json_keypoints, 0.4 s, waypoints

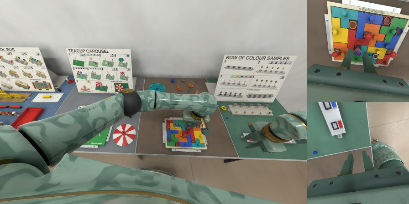R 347 -400 79, 0 0 -100, -99 -16 0, 26. L 398 -136 57, 0 1 -100, -6 100 1, 29. Base. Camera 132 13 585, 59 11 -80, 19 -98 0
{"right": {"points": [346.6, -400.5, 198.5, 369.9, -396.5, 78.6, 324.1, -404.1, 78.5]}, "left": {"points": [397.8, -138.2, 176.9, 396.1, -111.9, 57.2, 399.1, -161.0, 56.5]}, "base": [0.0, 0.0, 0.000]}

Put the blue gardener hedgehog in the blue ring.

{"right": {"points": [346.6, -399.3, 198.8, 369.8, -395.3, 78.9, 324.0, -402.9, 78.7]}, "left": {"points": [419.2, -63.4, 206.3, 423.6, -31.7, 86.8, 414.3, -91.2, 85.8]}}
